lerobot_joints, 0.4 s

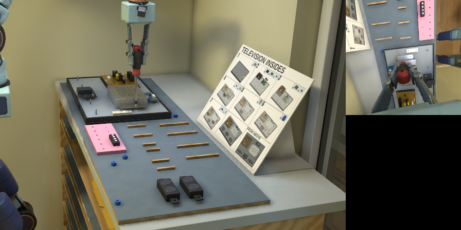R joints -44 34 -65 97 32 71 53, 507 -28 213, -1 0 -100, -99 -13 1, 30. Torso joints 396. Base. Camera 59 -1646 644, 32 88 -35, 95 -32 4
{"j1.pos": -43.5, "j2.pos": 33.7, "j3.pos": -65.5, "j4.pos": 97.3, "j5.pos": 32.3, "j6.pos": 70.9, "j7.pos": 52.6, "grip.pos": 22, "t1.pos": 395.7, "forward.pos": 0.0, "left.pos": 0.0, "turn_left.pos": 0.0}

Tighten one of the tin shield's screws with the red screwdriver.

{"j1.pos": -47.9, "j2.pos": 42.1, "j3.pos": -76.9, "j4.pos": 97.2, "j5.pos": 42.3, "j6.pos": 76.2, "j7.pos": 99.2, "grip.pos": 12, "t1.pos": 396.5, "forward.pos": 0.0, "left.pos": 0.0, "turn_left.pos": 0.0}
